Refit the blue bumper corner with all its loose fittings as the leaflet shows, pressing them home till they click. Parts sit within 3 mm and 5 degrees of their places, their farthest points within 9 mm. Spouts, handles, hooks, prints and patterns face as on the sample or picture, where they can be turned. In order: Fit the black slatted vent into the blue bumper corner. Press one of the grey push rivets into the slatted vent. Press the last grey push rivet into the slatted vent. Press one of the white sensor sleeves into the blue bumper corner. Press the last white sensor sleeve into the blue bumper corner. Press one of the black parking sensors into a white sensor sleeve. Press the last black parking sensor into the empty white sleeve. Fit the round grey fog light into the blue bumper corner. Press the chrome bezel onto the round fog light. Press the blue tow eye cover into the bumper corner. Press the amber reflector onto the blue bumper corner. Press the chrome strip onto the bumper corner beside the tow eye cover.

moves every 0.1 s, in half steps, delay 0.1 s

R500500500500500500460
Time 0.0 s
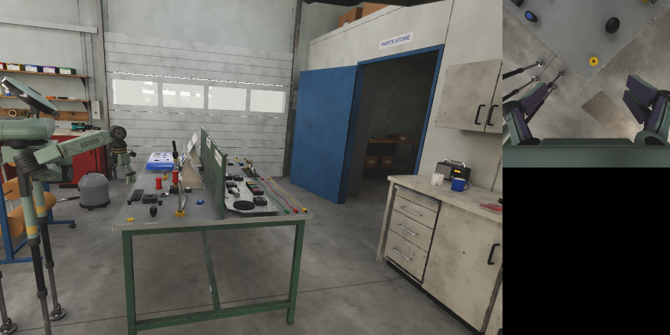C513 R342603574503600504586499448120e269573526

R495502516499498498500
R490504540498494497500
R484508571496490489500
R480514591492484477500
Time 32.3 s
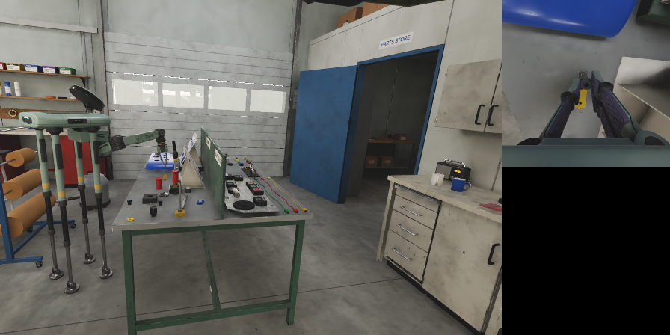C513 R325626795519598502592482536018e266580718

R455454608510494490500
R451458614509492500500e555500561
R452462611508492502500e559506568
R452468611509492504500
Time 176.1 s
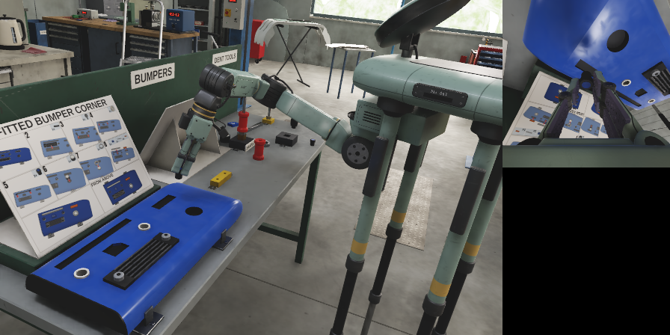C524 R463612491466593487527496404023e523577578

R454514383503482497500
R456526388506484496500
R463540402507488494500
R471548425506490496500
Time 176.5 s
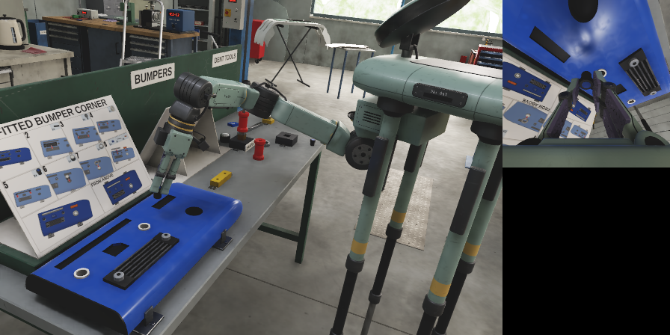C524 R454615466471595485539498408023e516579551

R481552457504494500500
R489540485501496503500
R494518498
hold
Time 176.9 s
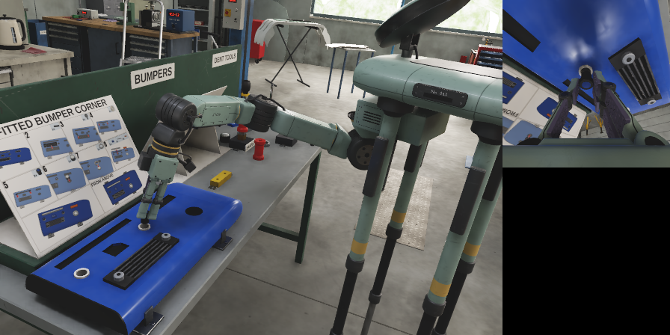C524 R450625455474596487544500410023e515584537

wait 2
R499500502
R499502502
R499506502
R499510502
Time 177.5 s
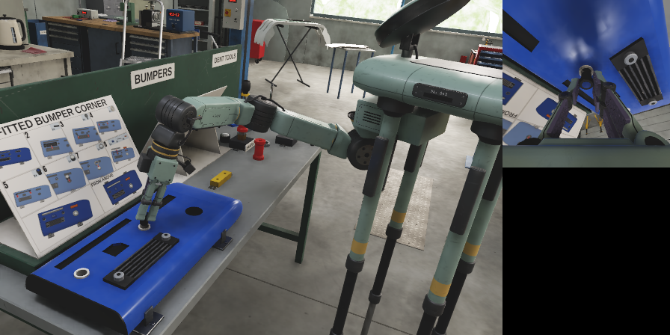C524 R450626455473595487544500410023e514585537

R500512500
R500512500
R500512500
R500512500
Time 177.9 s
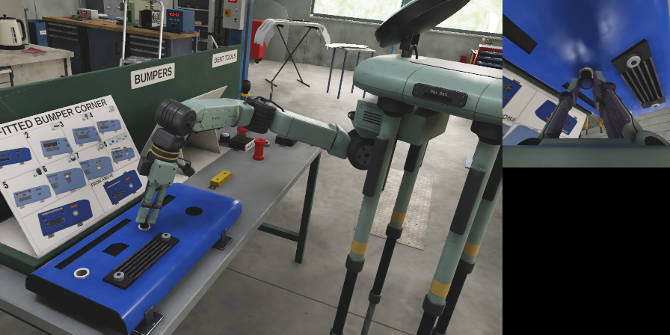C524 R449628455473595487544500410023e514586538

R500512500
R500512500
R500510500
R500510500
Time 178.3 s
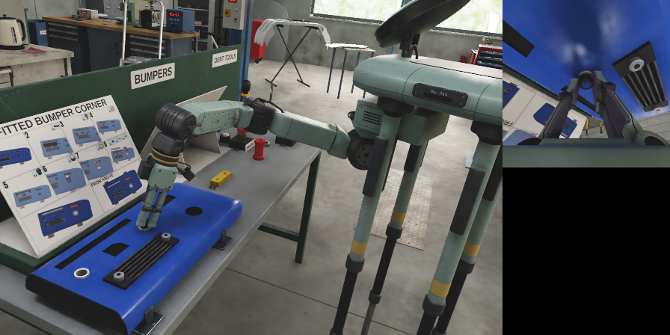C524 R450631455473595487544500410023e514587539

R500508500
hold
R500506500500500500500
hold
hold
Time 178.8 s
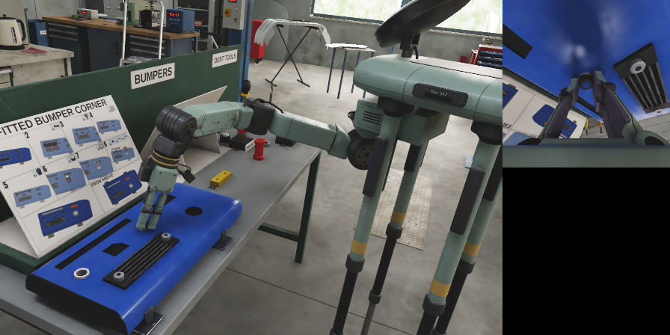C524 R450632455473595487544500410023e514587539

R500510500
R500514500
R500522500
R500528500
R497532501
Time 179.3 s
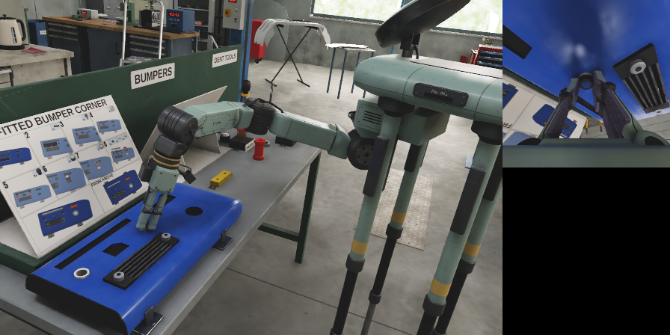C524 R450632455472595486544500410023e514588540

R499534502
R499536502
hold
R498530499
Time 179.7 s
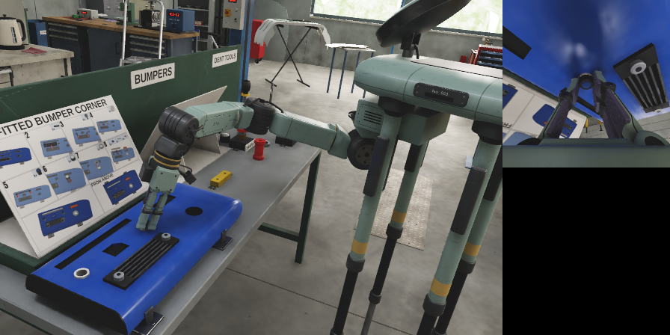C524 R450632455471595485544500410023e513588540

R498520499
R500512500
R499502502
R499500502
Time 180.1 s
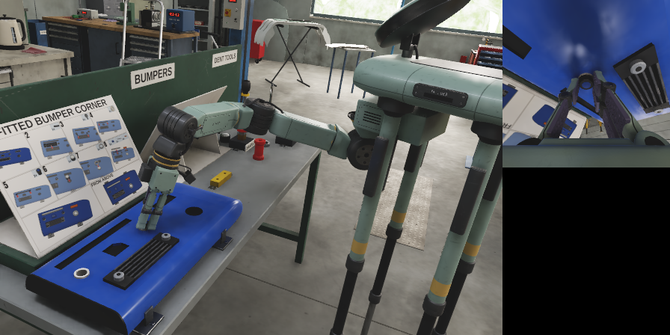C524 R450632455472595486544500410023e514588540

hold
hold
R500500500500500500527
hold
hold
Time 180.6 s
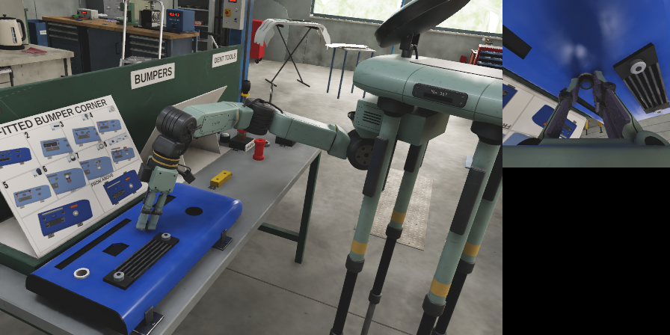C524 R450632455473595486544500410023e514588539

hold
hold
hold
hold
